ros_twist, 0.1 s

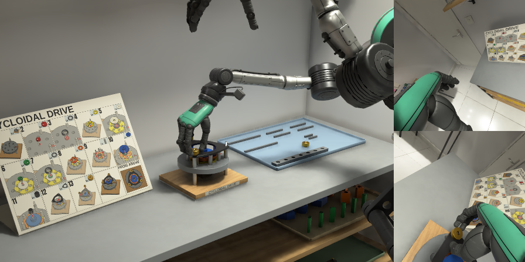R 585 -256 931, 0 -1 -100, 80 60 0, 29, tips 15 25 124, 24 69 126, 7 69 125, -10 40 64, -22 40 57. L 540 187 1366, 0 1 -100, -100 0 0, 96, tips 15 12 123, 21 -106 124, 4 -106 125, -13 -107 122, -28 -104 102. Base. Camera 624 1384 1572, -3 -94 -34, -100 3 0

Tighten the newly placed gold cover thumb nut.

right_twist: {linear: {x: 0.006, y: 0.000, z: 0.001}, angular: {x: 0.00, y: -0.01, z: 2.00}}
right_gripper: {position: 0.029}
right_thumb: {thumb_x: 0.000, thumb_y: 0.000, thumb_z: 0.000}
right_index: {index_x: 0.000, index_y: 0.000, index_z: 0.000}
right_middle: {middle_x: 0.000, middle_y: 0.000, middle_z: 0.000}
right_ring: {ring_x: 0.000, ring_y: 0.002, ring_z: 0.009}
right_little: {little_x: -0.002, little_y: 0.001, little_z: 0.015}
left_twist: {linear: {x: 0.000, y: 0.000, z: 0.000}, angular: {x: 0.00, y: 0.00, z: 0.00}}
left_gripper: {position: 0.096}
left_thumb: {thumb_x: 0.000, thumb_y: 0.000, thumb_z: 0.000}
left_index: {index_x: 0.000, index_y: 0.000, index_z: 0.000}
left_middle: {middle_x: 0.000, middle_y: 0.000, middle_z: 0.000}
left_ring: {ring_x: 0.000, ring_y: 0.000, ring_z: 0.000}
left_little: {little_x: 0.000, little_y: 0.000, little_z: 0.000}
cmd_vel: {linear: {x: 0.000, y: 0.000}, angular: {z: 0.00}}
